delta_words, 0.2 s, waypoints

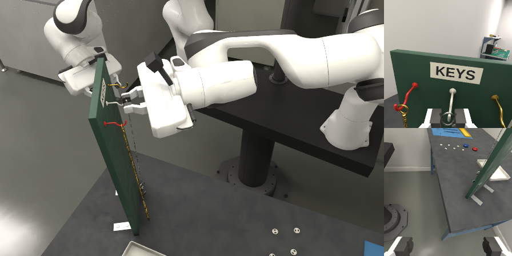R -308 669 810, 62 53 -57, -59 -16 -79, 80. L -152 452 503, -97 1 -26, -26 -7 96, 15. Camera 877, -3 73 68, 100 4 0

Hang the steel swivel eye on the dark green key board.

R right 0 L left 2 away 1 tipright 1 close 5
